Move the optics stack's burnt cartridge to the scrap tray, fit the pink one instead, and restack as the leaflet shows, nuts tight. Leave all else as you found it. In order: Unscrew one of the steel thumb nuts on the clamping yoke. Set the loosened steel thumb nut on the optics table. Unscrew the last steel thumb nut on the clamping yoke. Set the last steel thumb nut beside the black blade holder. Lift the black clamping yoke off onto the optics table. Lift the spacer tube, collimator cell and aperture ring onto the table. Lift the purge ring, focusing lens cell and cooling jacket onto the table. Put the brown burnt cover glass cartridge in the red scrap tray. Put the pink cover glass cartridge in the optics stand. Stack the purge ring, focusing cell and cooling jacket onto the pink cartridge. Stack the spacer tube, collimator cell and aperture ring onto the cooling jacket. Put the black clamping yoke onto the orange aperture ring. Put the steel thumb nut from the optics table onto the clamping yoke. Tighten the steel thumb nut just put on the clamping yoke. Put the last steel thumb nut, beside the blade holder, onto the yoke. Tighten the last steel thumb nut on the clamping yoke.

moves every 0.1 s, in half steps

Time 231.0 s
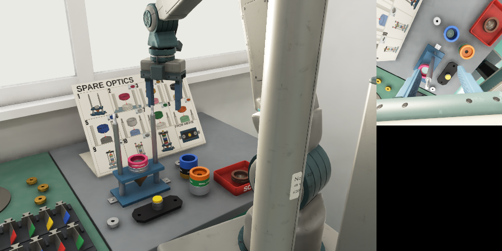C523 R487578466500600500595500468068e529486397

R574578542
R549602529
R531614518
R518614511
R510596505
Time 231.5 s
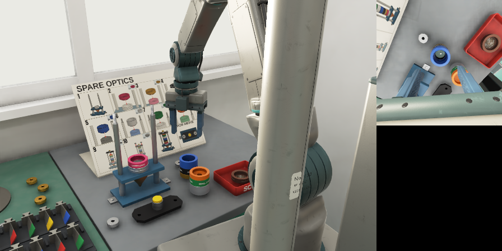C523 R499604473500600500595500468068e523490409

R504566501
R502536499
hold
hold
hold
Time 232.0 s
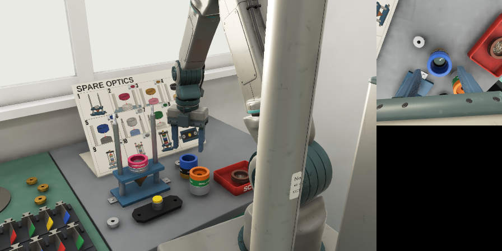C523 R500614473500600500595500468068e520493414

R500500500
R500506500
R500516500
R500534500
R500554500
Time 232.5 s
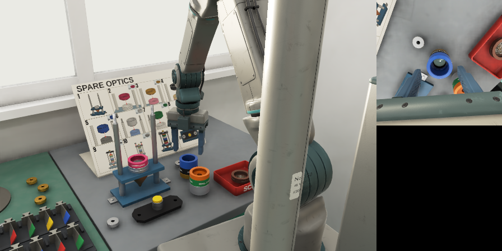C523 R500617473500600500595500468068e519495416

R500566500
R502568499
R502558499
R500542500
R500524500
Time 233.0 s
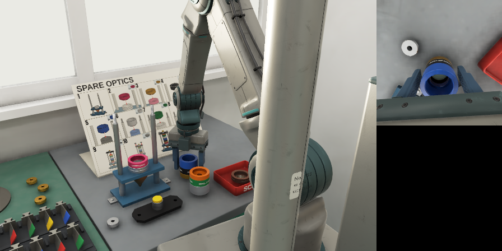C523 R500633473500600500595500468068e514501426

R500512500
hold
R500502500
R500500500500502500460
R500500500500502500460
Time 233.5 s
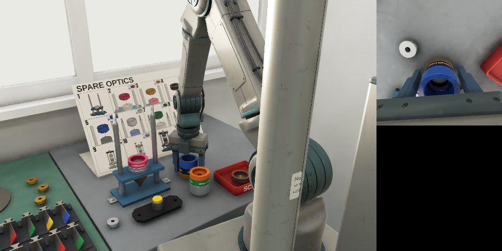C523 R500634473500600500595500468068e514502427

R500500500500500500460
R500500500500500500490
R500500500500500500490
R500500500500500500490
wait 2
R500490500
R500480500
R500462500
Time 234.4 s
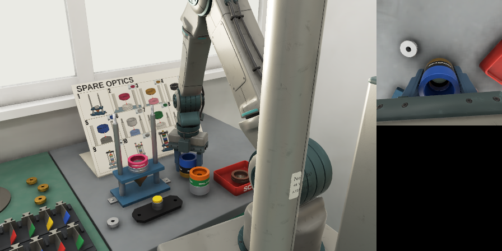C523 R500633473500600500595500468055e514501426

R500452500
R500454500
R500468500
R500484500
hold
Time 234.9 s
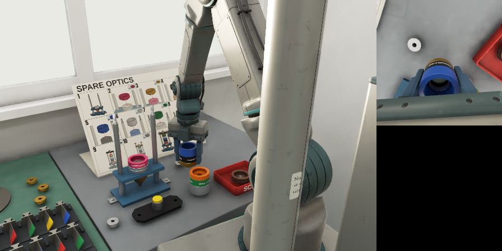C523 R500624473500600500595500468055e517497420

hold
R500480500
R500456500
R498420499
R493392496
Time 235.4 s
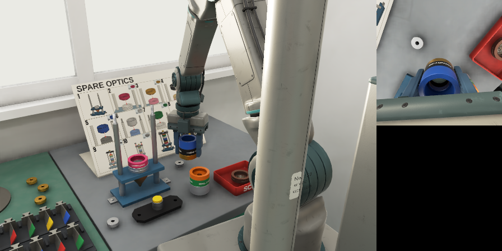C523 R500615473500600500595500468055e520494415

R485374492
R479370487
R471372482
R461376476
R447382470500498500500
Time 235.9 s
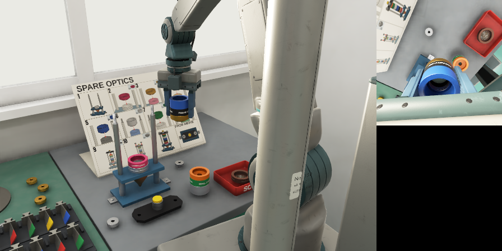C523 R493582469500600500595500468055e529486398

R432394462
R416424451
R405458443
R411508448
R426552458
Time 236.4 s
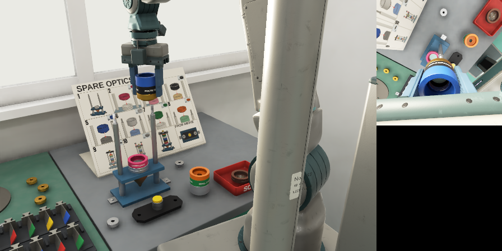C523 R472567457500600500595500468055e528486393

R452594473
R474616485
R492624494
R499618498
R502590499
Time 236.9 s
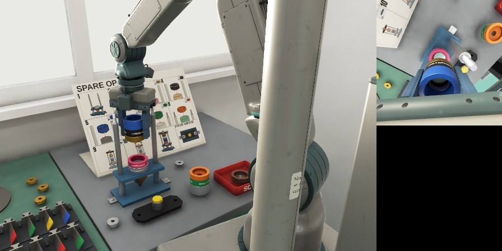C523 R465596453500600500595500468055e517490401

R502556499
R502524499
hold
hold
hold
R502498501
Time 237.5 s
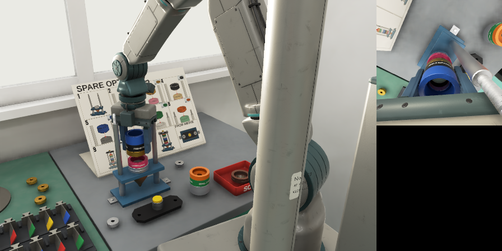C523 R465604453500600500595500468055e514492403

R502502501
R502504499500502500500
R500506500
R500508500
R502508499
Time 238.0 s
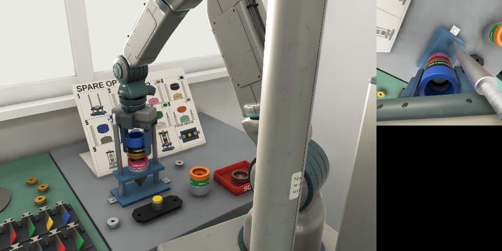C523 R465606453500600500595500468055e513492404

R502508499
R500508500
R500508500
R500508500
R502508499
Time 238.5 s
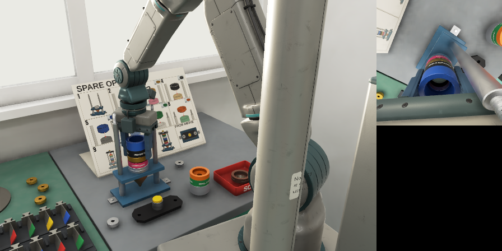C523 R465609453500600500595500468055e512493405

R500506500
R500502500
hold
hold
R500498500
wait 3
R500500500500500500513
hold
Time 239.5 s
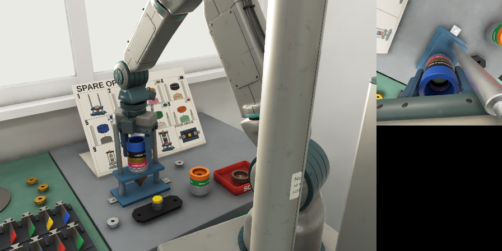C523 R465609453500600500595500468068e511493405

hold
hold
R500494500
R500480500
R500464500
R502448499
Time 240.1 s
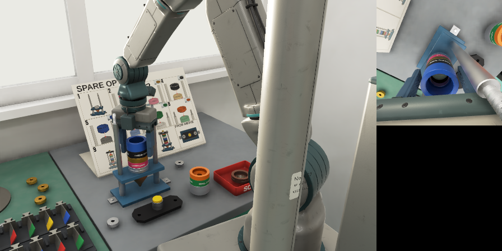C523 R465605453500600500595500468068e513492404

R501434498
R501422498
R507418489
R519420473
R535440458
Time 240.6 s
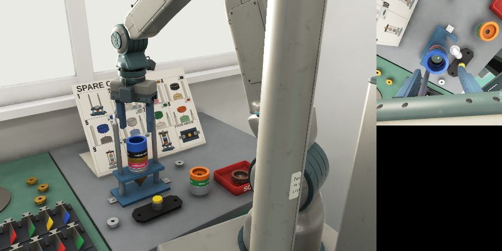C523 R467586450500600500595500468068e523487396

R552478451
R567518461
R583552483
R592574507
R594584526
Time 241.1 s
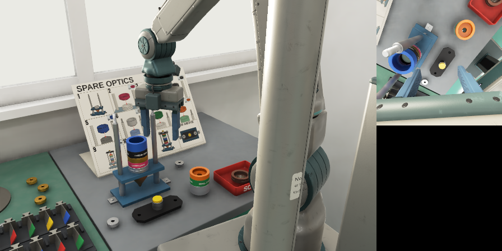C523 R485592443500600500595500468068e534484389

R592586533
R586584534
R574572530
R555550521
R533530513
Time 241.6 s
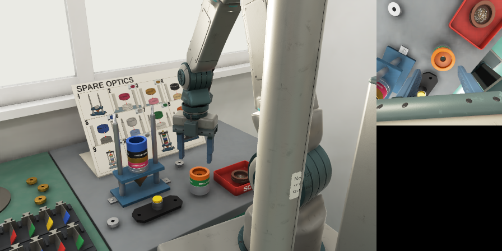C523 R506611451500600500595500468068e530486399

R514512506
hold
hold
R500500500
R500504500
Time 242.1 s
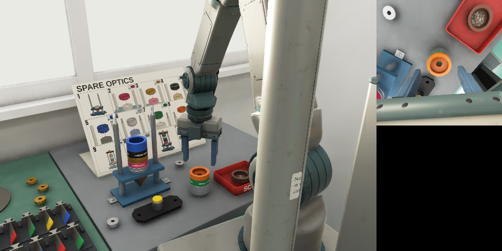C523 R508613452500600500595500468068e529487400

R500516500
R500532500
R500552500
R500564500
R500570500
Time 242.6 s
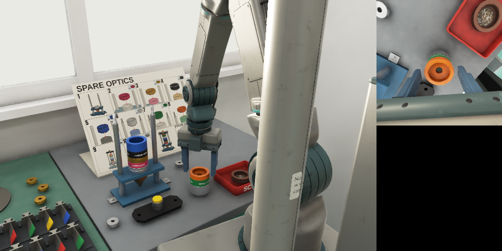C523 R508623451500600500595500468068e524490408

R500562500
R500546500
R501528498
R501516498
hold
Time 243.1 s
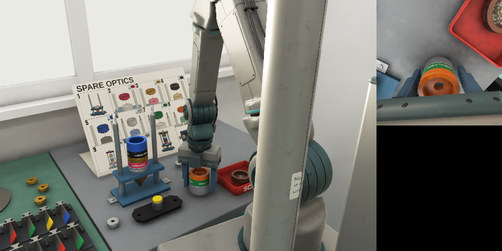C523 R508634451500600500595500468068e519495417

R500502500
R500500500500500500460
R500500500500500500460
R500500500500500500460
R500500500500500500490
R500500500500500500490
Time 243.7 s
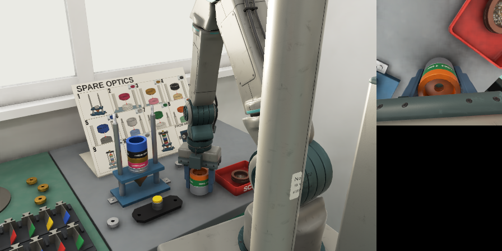C523 R508635451500600500595500468055e519495418

R500500500500500500490
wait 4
R500490500
R500480500
R500464500
R501454502
R500456500
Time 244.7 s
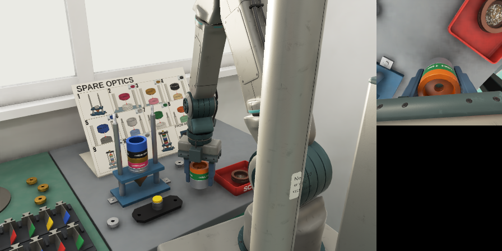C523 R508628451500600500595500468055e521492412

R500468500
R500484500
hold
R500498500
hold
R500496500
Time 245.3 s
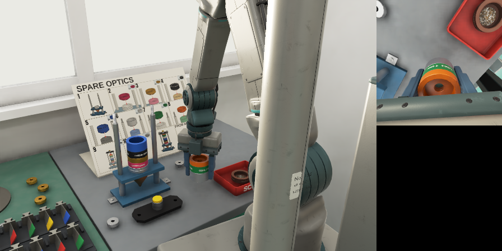C523 R508624451500600500595500468055e523490408

R496482499
R489464497
R469438489
R447416478
R430408469
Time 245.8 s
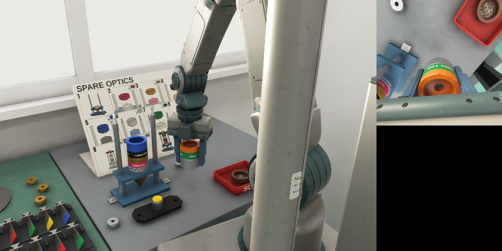C523 R499609448500600500595500468055e528486398

R419410466
R413414468
R408416474
R409424490
R411440511
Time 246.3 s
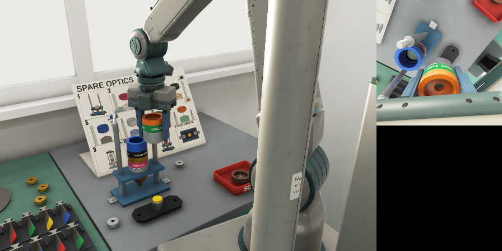C523 R476588443500600500595500468055e531484390

R424470538
R441496554
R465516548
R482524529
R493518511
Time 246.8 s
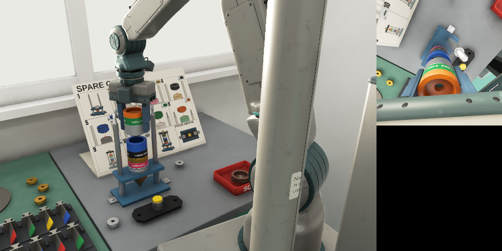C523 R465589453500600500595500468055e520488398

hold
hold
hold
hold
R502500499
R502504499
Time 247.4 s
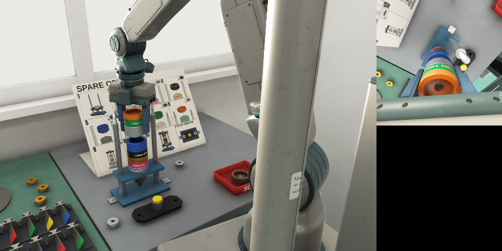C523 R465590453500600500595500468055e519488398

R502506501
R501508502
R500508500
R500510500
R502510499
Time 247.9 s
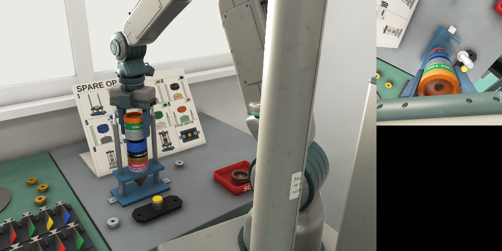C523 R465592453500600500595500468055e518489399

R502510499
R500508500
R500508500
R500508500
hold
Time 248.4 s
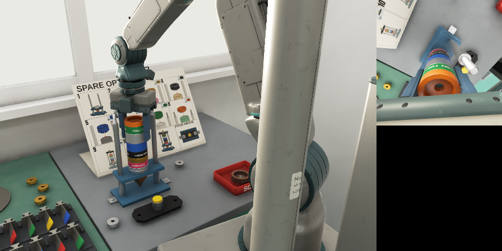C523 R465595453500600500595500468055e517489400

R500502500
hold
hold
R500498500
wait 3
R500500500500500500513
hold
hold
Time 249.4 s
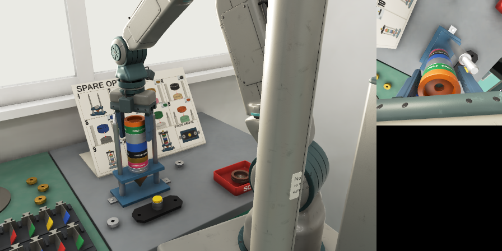C523 R465595453500600500595500468068e517489400

hold
R500494500
R500480500
R502464499
R502448499
R502434499
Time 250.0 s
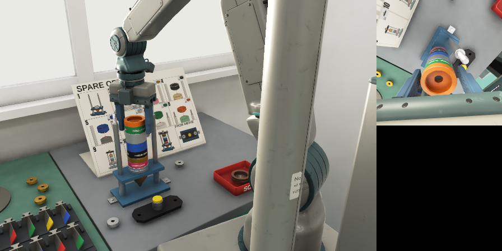C523 R465588453500600500595500468068e520488398

R501424498500498500500
R508426485
R522436464
R535462445500500500474
R544506432
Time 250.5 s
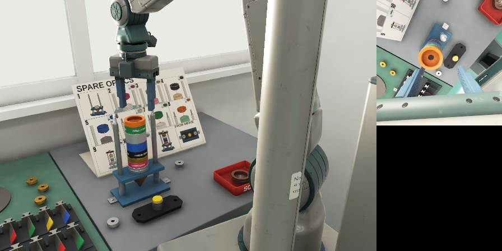C523 R469571446500600501595500468059e531484389

R542552433
R535590443
R528614456
R522624468
R516624476
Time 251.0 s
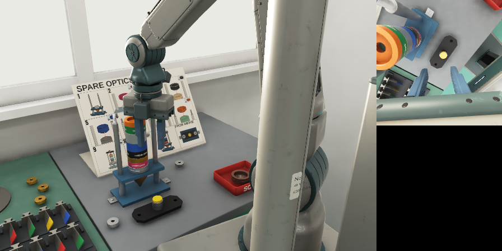C523 R478595432500600500595500469042e533484387

R511622482
R507608488
R505578494
R503544497
R502518499
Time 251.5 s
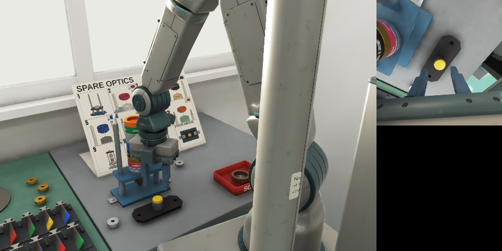C523 R480619429500600500595500469042e519488397

hold
hold
R500510500500502500500
R500524500
R500542500
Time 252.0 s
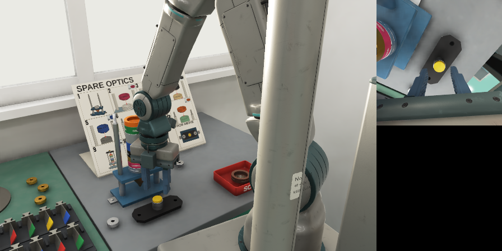C523 R480622429500600500595500468042e516489398

R500550500
R500544500
R500532500
R500518500
R500508500
